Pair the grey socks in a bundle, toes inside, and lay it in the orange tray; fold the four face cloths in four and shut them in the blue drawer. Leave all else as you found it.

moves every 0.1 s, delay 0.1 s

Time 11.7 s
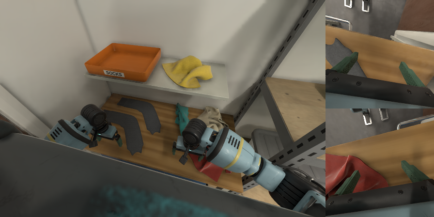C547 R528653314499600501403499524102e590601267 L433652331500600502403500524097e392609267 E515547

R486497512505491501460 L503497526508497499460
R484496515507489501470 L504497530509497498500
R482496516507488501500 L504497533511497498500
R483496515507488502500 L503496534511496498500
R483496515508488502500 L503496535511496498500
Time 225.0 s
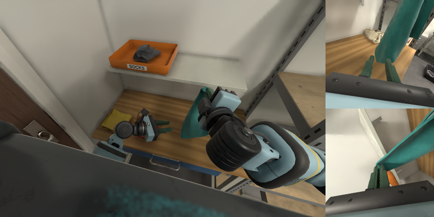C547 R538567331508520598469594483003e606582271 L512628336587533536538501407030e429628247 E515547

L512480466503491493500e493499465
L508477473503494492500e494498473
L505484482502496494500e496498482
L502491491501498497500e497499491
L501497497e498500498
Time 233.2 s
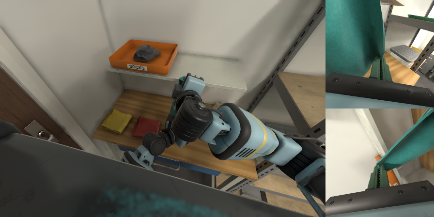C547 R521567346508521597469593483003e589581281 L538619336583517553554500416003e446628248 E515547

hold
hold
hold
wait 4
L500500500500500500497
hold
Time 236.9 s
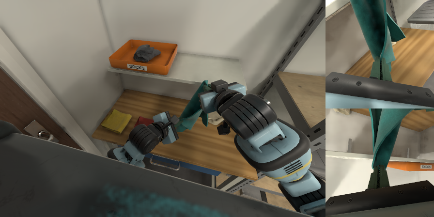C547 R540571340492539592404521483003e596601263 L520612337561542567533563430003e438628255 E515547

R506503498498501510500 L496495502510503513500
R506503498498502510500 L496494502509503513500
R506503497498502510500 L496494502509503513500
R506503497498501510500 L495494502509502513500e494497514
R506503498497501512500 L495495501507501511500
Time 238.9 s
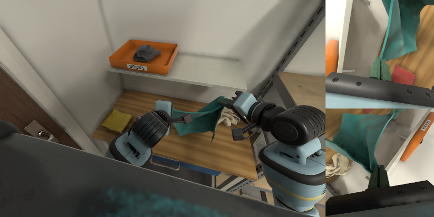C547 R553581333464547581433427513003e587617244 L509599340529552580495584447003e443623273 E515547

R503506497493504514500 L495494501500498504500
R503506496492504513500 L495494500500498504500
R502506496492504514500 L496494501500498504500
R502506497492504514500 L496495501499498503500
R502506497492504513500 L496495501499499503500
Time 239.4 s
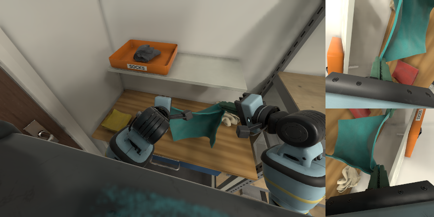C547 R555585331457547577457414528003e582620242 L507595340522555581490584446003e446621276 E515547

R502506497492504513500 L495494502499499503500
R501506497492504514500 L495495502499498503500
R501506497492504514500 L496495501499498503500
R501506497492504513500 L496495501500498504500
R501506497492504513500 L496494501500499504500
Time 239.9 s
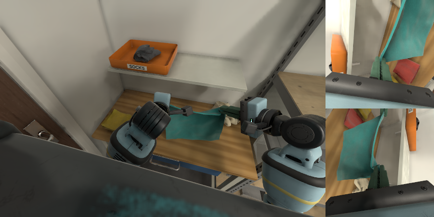C547 R556588329451547573482412544003e576622240 L504592341517557580488582444003e449620280 E515547

R501505497492504512500 L496495501499499503500
R500504497494503510500 L497496501499499502500
R500503498496502507500 L498498501500499502500
R500502499497502505500 L498499500
L499499500
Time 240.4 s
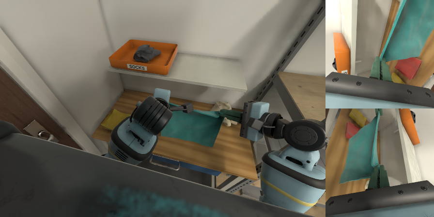C547 R556590328446546571501416555003e572623239 L502590342513558580485581443003e450618282 E515547

hold
hold
hold
R500500500
hold
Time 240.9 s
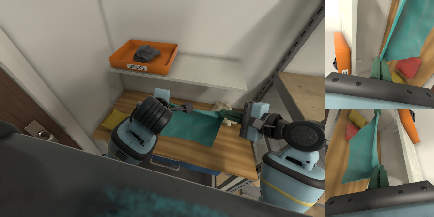C547 R556590328446545571502417555003e572623239 L502590342512558580485581444003e450618282 E515547

hold
hold
hold
hold
hold
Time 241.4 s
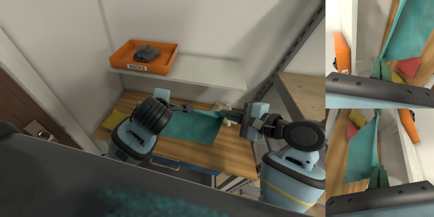C547 R556590328446545571502417555003e572623239 L502590342513558580485581444003e450618282 E515547

hold
hold
hold
hold
hold
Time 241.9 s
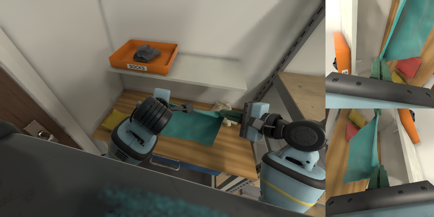C547 R556590328446545571502417555003e572623239 L502590342513558580485581444003e450618282 E515547

hold
hold
hold
hold
R500501500500500501500
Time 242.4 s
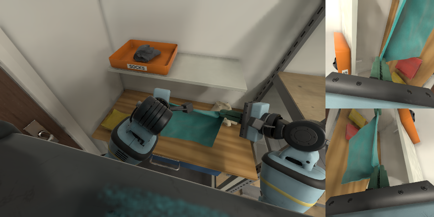C547 R556590328446545571502417555003e572623239 L502590342513558580485581444003e450618282 E515547

R500503497499500502500 L499503497499500501500
R500506493498501502500 L498506494498500501500
R499510491498501503500 L498510491496500501500e496503495
R499515490497501505500 L498515490495500501500e495504494
R500519493496501505500 L498519494495500501500
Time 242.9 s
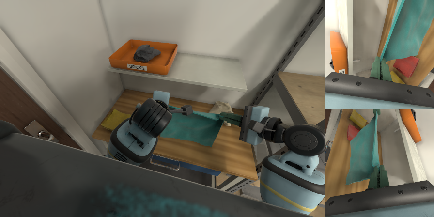C547 R556594325445545570506418557003e570625234 L502594339512562578484579440003e449620280 E515547

R500522497496500504500 L499522498495500502500
R500522501496499503500 L501522501495500502500
R501523503496499503500 L501522503496500501500
R502521507497499502500 L502520507497501500500
R503518512497499501500 L503518512497501500500e494500500
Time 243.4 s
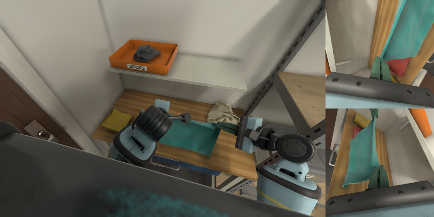C547 R556606325441546566511423563003e568626229 L501606338510568572482573434003e446622275 E515547

R505516517 L504517517496501499500
R506515519498501500500 L505516520497502499500
R505516519497501501500 L506516519497502499500
R505515518 L505514518498502499500
R505515517498500500500 L505514518498502499500
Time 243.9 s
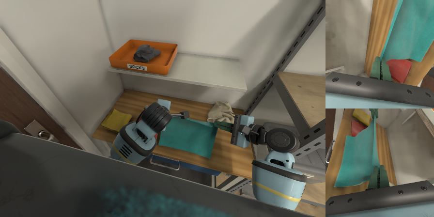C547 R558615334440548564512426566003e570625235 L504615348513572568482569430003e446621277 E515547

R505514517498500500500 L505514518
R505515518498500500500 L505514518498501499500e499497507
R505515518 L505514517498502499500e498497508
R505514518499501500500 L505514518499502499500
R505514518 L505514518499501499500
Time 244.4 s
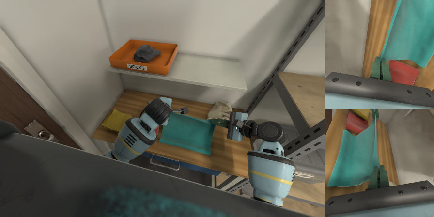C547 R561623344440549563512428568003e572622241 L507623358516574565481567429003e446620280 E515547

R506513518 L505513518
R506514518 L505513518
R506513518499500500500 L505513518
R505513518 L505513518
R505513518 L505513519
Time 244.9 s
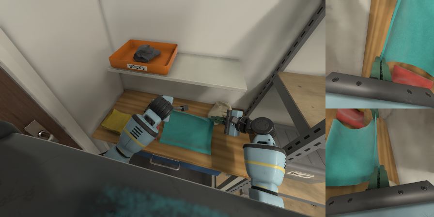C547 R564631354440550562512429569003e574618249 L509630368517574565481567428003e449617284 E515547

R506513519 L505513519e504494510
R506513519 L505513518e504493510
R505513518 L505512518e505493510
R505511516 L505511516
R504510513 L504510513
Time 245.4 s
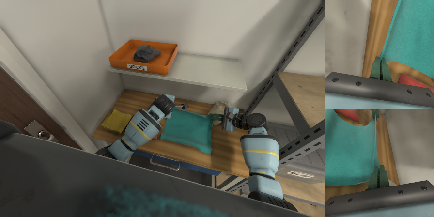C547 R566638365439550562512429569003e576613258 L512638379517574565481567428003e452614289 E515547

R503506510 L502506510
R502504506 L501504507
R501502503
L501500500
R500500500
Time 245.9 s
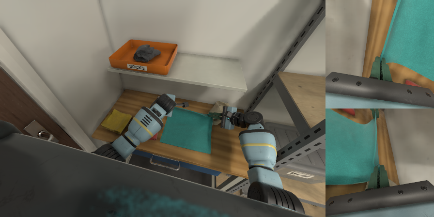C547 R567641369440550562513429569003e577610261 L513640383517574565481567428003e454612290 E515547

hold
hold
R499497498 L499498498499500500500
R498494494498500501500 L498494494498500501500
R497491490497500501500 L497491490497500501500
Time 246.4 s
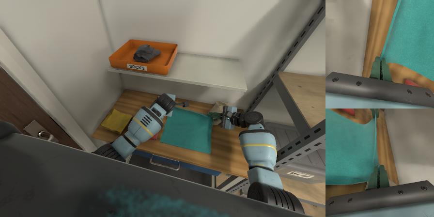C547 R567639367440550562513430570003e577611260 L513639381517575564481566427003e453613290 E515547

R497489487496500501500 L496489487496500501500
R496490484495500501500 L495491484495500501500
R495493482495500502500 L495493482494500502500
R495498480494500502500 L495497480494500502500
R494500479494500502500 L495500479494500502500
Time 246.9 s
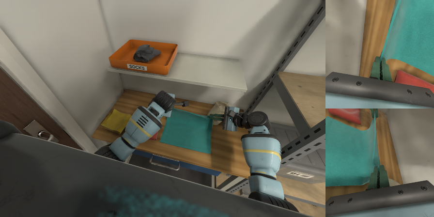C547 R565635358439554557515436576003e576615254 L511635372515581557479559422003e452614288 E515547

R494501478493500502500 L494502478493500502500e495504495
R493501477493500502500 L494501478493500502500e495503496
R494502478493499502500 L494502479493500502500
R494503479494499502500 L494503479493500502500
R494506480493500502500 L494506480493500502500
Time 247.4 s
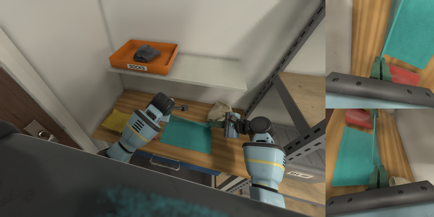C547 R562636346436559550516447583003e574620246 L507636360512588546477548415003e451617285 E515547

R494510481493500502500 L494509481493500502500
R495512482493500502500 L495513481493500502500
R495514481493500502500 L496514482493500502500
R495515482493500502500 L496516482493500502500
R495516483493500501500 L495516483493500502500
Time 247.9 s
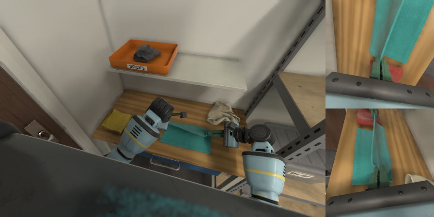C547 R559643336434562542518459589003e572623240 L505643350509593535476536410003e450619280 E515547

R496515484493500500500 L495516484493499502500
R496515485493500500500 L496516485493499502500e496503495
R496514486494500500500 L497515487494500502500
R497512489495500500500e494502494 L497513489495501501500
R498508493496500500500 L498509492496500501500
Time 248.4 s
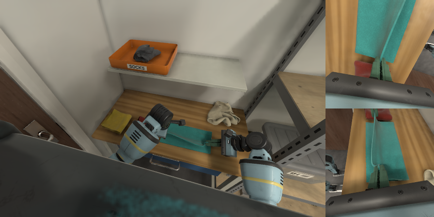C547 R557651328434567535518469593003e571624235 L503651342506597524475524406003e448621276 E515547

R499506495497500500500 L498506496
R500504497 L499504498499500500500
R500501499
hold
hold
R500500497 L500500498
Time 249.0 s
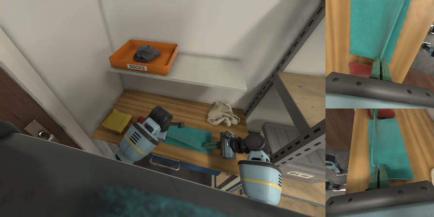C547 R556652327434568533518471594003e570625235 L502653341506597522475523406003e448621276 E515547

R500500495 L499500496
R500500496 L499500496
hold
hold
R500500500
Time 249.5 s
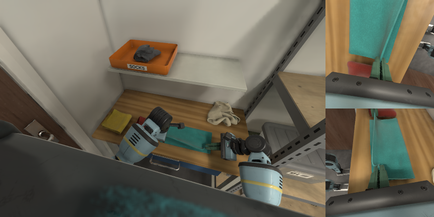C547 R556652325434568534518471594003e570625234 L502653339506597522475523406003e448622275 E515547

R500500499500501500540 L500500500500500500540
R501498497500501500540 L499498498500500500540
R502497496500500500539 L499495496500500500540
R503493495 L499492496500500500529
R504490494 L498489496
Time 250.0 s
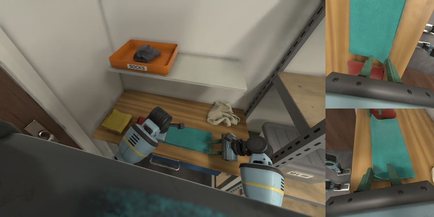C547 R557651323435568534519471594048e570625232 L501651338506597522475523406048e448622274 E515547

R505487494 L498486496
R506485495 L497484497
R504486497501498497500 L497485498501501500500
R502488499503496494500 L497487499502503499500
R501489500505494492500 L497489499503505498500
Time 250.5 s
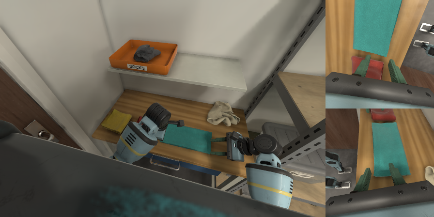C547 R559643321437570534515468594048e572625232 L500643337507597523473525407048e447622275 E515547

R501489500506493490500 L497489499504505498500
R500490501506492489500 L497489500504505498500
R501491502507492489500 L496490500504506497500
R500492503507492489500 L495492500504506497500
R499493503506492489500 L494493500504505498500
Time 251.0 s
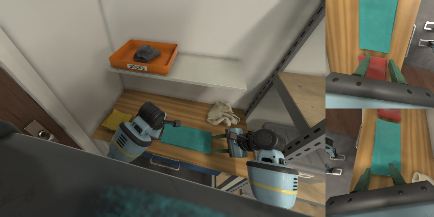C547 R559638322447578534494456589048e577624233 L498637336515594530465533412048e442623274 E515547

R498494504505493491500 L494494502503505498500
R498495504505495492500 L496495502503504498500
R498497503504496494500 L497497501502503499500
R499498502502497497500 L498499500501502499500e492500501
R500499501501499499500
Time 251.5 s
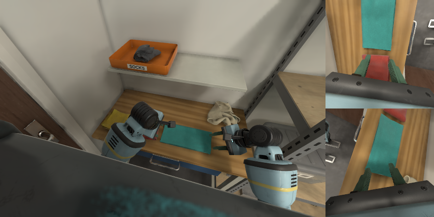C547 R559636324454581536479451584048e579623234 L496635337520592533460538417048e437623273 E515547

hold
R500500500
hold
hold
R500500498500500499500 L502500500501502502500
R502500496500501498500 L505500501501505503500
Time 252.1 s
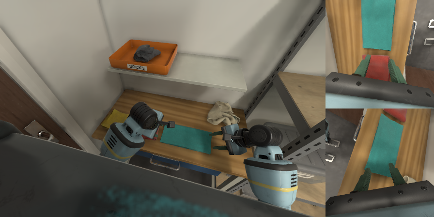C547 R559636323455582536479451584048e579624234 L496635337519592533458538418048e437623274 E515547

R504501494501501497500 L508500501501508505500
R504501492501501496500 L512501501501510507500
R504500490501501495500 L515501501502512508500
R505500489501501495500 L516501501502514509500
R505501488501502495500 L516502501502514510500
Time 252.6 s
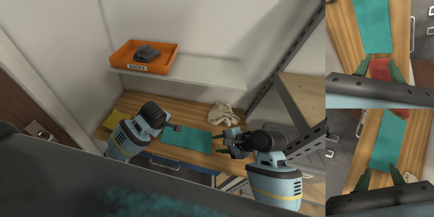C547 R561636319462584539477451584048e580625229 L503635338513594533438533429048e440620281 E515547

R505501489501502495500 L516502501502514509500
R505501489501502495500 L517502502502514509500
R505500489501502494500 L517503502502514509500
R505501489501501494500 L517503502502514509500
R505501490501501495500 L518503502502514509500
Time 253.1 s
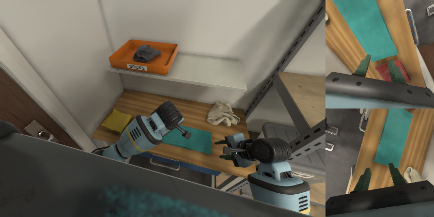C547 R564636312473587542474452584048e582625222 L512637339505594533416522450048e446615288 E515547

R505501490501502495500 L518503502501514508500
R505501489501502495500 L518504502500514507500
R504501489501502496500 L519505502500515507500
R504501489502502496500 L519507501500516507500e511489511
R505502489501502495500 L519508502500516506500
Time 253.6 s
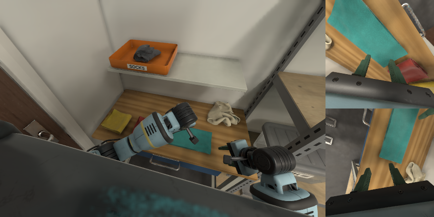C547 R566637306482588545473452583048e582626214 L522639340501594533403509477048e454610294 E515547

R505502490501502495500 L519509502500515506500
R504502490501501495500 L519511502500515507500
R504502490501501495500 L519511503500515507500
R504502490501502496500 L520511502499515506500
R504502490501502496500 L520512502499515506500
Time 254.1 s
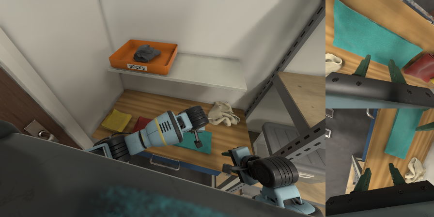C547 R569638301492588547472453583048e583626208 L533646341499595533400497506048e462605297 E515547

R504502491501502496500 L518511502500514506500
R503502493501502497500 L515510501500512505500
R502502494501501497500 L510507502500508503500
R501501496 L507505501500505502500
hold
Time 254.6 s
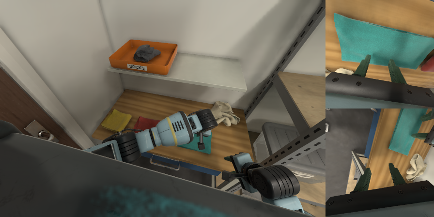C547 R570639297498587549471453583048e583625202 L540650342497595533404488525048e470601298 E515547

hold
hold
hold
B500498500
B500492500
B500484500
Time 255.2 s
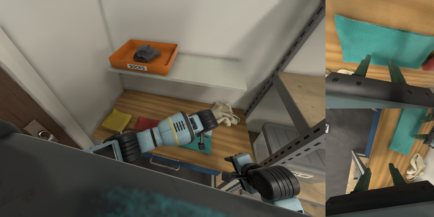C547 R571639297498587549471453583048e584625202 L541650342497594533404489525048e471601298 E515547

B500477500
B500473500
B500471500
B500472500
B500476500
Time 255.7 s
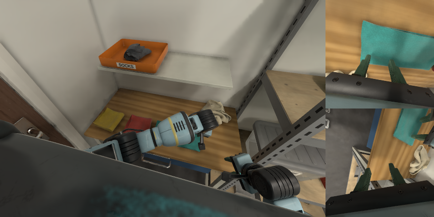C547 R570639297498587549471453583048e583625202 L540650342497594533404488525048e470601298 E515547

B500482500
B500490500
hold
L498500501
hold
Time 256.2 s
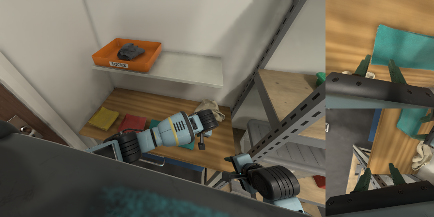C547 R570639297498587549471453583048e583625202 L541650342497594533404488525048e470601298 E515547

hold
hold
hold
hold
L500502500
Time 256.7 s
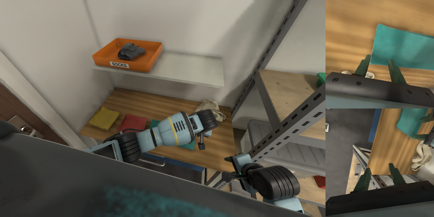C547 R570639297498587549471453583048e583625202 L541650342497594533404488525048e470601298 E515547

L500504500
L501507500
L501510500
L500512499
L500512500
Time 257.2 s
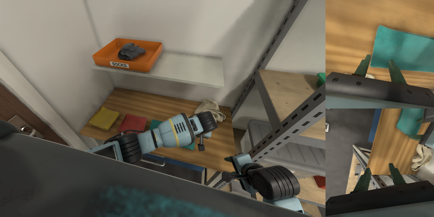C547 R570639297498587549471453583048e583625202 L541655342497594533404488525048e471601297 E515547

L500511500
L500509500
L500507500
L500504500
L500502500
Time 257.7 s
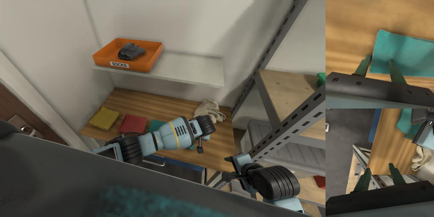C547 R570639297498587549471453583048e583625202 L541659342497594533404488525048e471602296 E515547

hold
hold
L500502500
L500503500
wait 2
L499503500500500500497
hold
L498503501500500501497
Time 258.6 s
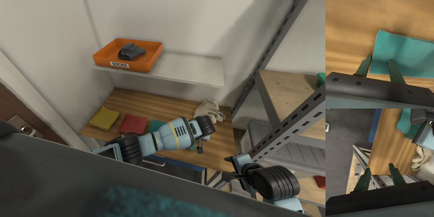C547 R570639297498587548471453583048e583625202 L541659342498594533404489525045e471602295 E515547

L497503501
L497503501500500501497
L496503501500500502500
L496503502500500502497
hold
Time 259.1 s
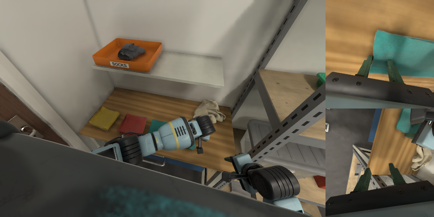C547 R570639297498587549471453583048e583625203 L540659342497594533404488526037e471602296 E515547

L495503502500500501497
hold
L496503502501500502497
L495503502
L496503502500499501497
